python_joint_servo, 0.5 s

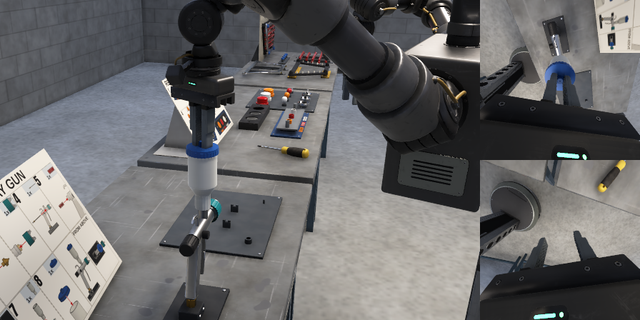R joints 136 61 -121 132 -84 23 110, 378 -391 246, 0 0 -100, 73 -68 0, 52. L joints 151 47 -133 121 -77 35 -127, 416 370 325, 0 1 -100, 98 -17 0, 13. Torso joints 738. Base. Camera -67 1100 624, 45 -82 -36, -87 -49 2
right.servo_j([2.382, 1.058, -2.105, 2.312, -1.463, 0.404, 1.924])
right.gripper.move(0.052)
left.servo_j([2.629, 0.824, -2.327, 2.110, -1.337, 0.608, -2.225])
left.gripper.move(0.013)
torso.move(0.738)
base.move(0.000, 0.000, 0.000)

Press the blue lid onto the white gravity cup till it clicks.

right.servo_j([2.380, 1.052, -2.105, 2.305, -1.462, 0.405, 1.923])
left.servo_j([2.606, 0.835, -2.331, 2.115, -1.324, 0.589, -2.221])
left.gripper.move(0.008)
